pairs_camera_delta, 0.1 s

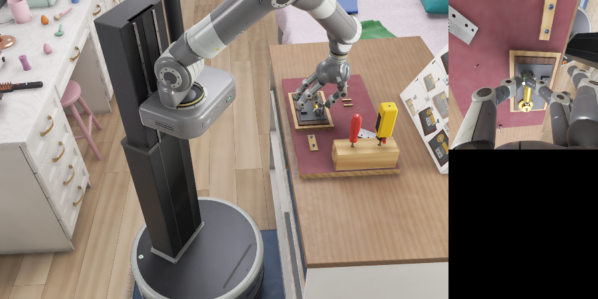R 353 -166 1546, -6 73 69, -100 -2 -6, 4, tips 0 -14 176, 30 94 176, 0 14 178, -30 95 176. Base. Camera 1066, -6 -73 -68

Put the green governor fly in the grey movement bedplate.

position x=+0 y=+0 z=+0 grip=+5 thumb thumb_x=+0 thumb_y=-3 thumb_z=+0 index index_x=+0 index_y=+0 index_z=+0 middle middle_x=+0 middle_y=+3 middle_z=+0 ring ring_x=+0 ring_y=+0 ring_z=+0
